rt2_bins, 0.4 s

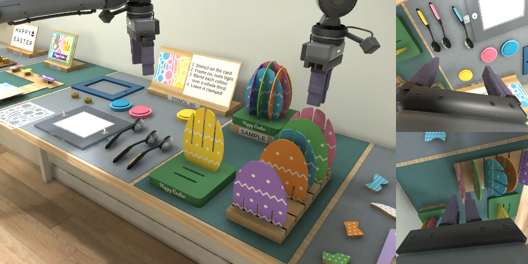R 549 -42 193, -4 -2 -100, -86 -50 5, 17. L 254 299 204, 0 0 -100, 0 100 0, 94. Base. Camera 14 -620 491, 36 81 -46, 92 -39 1

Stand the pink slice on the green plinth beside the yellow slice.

0 127 127 91 128 128 128 208 128 128 128 128 128 128 0 128 128 128
